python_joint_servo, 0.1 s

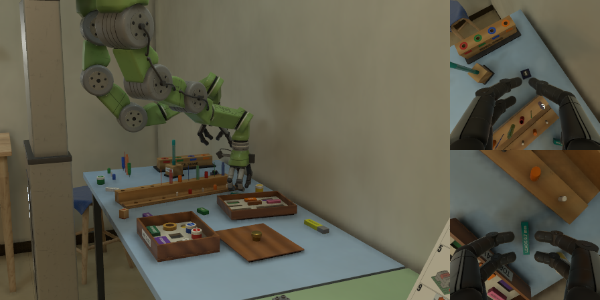R joints -30 28 31 17 27 -91 10, 538 71 26, 0 0 -100, 68 73 0, 28, tips 18 -22 130, 18 22 130, -18 22 130, -18 -22 131. L joints -3 -5 33 87 107 129 -85, 521 286 170, 20 42 -89, 85 -52 -6, 10, tips 18 13 147, 18 -13 147, -18 -23 146, -18 74 147. Torso joints 764. Base. Camera -222 -1588 572, 38 90 -21, 92 -39 1
right.servo_j([-0.532, 0.492, 0.542, 0.294, 0.470, -1.586, 0.178])
right.gripper.move(0.028)
right.move_thumb(0.018, -0.022, 0.130)
right.move_index(0.018, 0.022, 0.130)
right.move_middle(-0.018, 0.022, 0.130)
right.move_ring(-0.018, -0.022, 0.131)
left.servo_j([-0.046, -0.081, 0.583, 1.521, 1.873, 2.258, -1.483])
left.gripper.move(0.010)
left.move_thumb(0.018, 0.013, 0.147)
left.move_index(0.018, -0.013, 0.147)
left.move_middle(-0.018, -0.023, 0.146)
left.move_ring(-0.018, 0.074, 0.147)
torso.move(0.764)
base.move(0.000, 0.000, 0.000)

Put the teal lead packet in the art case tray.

right.servo_j([-0.533, 0.550, 0.438, 0.285, 0.434, -1.507, 0.133])
right.move_index(0.018, 0.022, 0.131)
left.servo_j([-0.046, -0.082, 0.584, 1.522, 1.872, 2.259, -1.483])
left.move_index(0.018, -0.014, 0.147)
